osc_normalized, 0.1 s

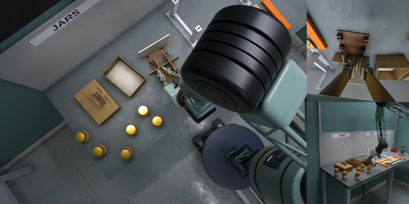R 746 158 69, 67 -6 -74, 9 100 0, 14. Camera 577 350 1104, 8 -6 -99, -60 -80 0

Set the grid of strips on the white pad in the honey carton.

[0.000, 0.000, 0.000, 0.000, 0.000, 0.000, 0.84]
